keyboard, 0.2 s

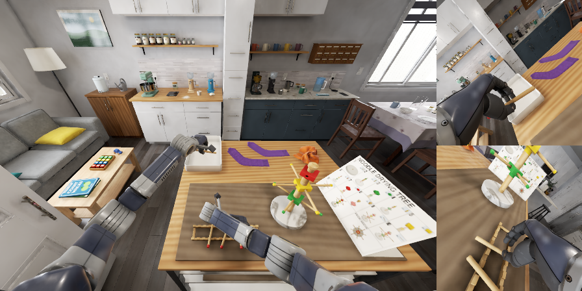R 111 776 326, 17 99 0, 99 -17 -1, 14, tips 15 32 124, 24 62 125, 7 62 125, -10 40 66, -21 39 60. L -76 485 590, 8 95 30, -21 31 -92, 6, tips 14 -36 124, 24 -57 125, 6 -57 125, -10 -43 56, -22 -42 51. Base. Head 0 37. Camera 1713, 0 61 79, 100 0 0

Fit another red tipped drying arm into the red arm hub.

R> x3 index 0 -1 0 middle -1 -1 0 L> x6
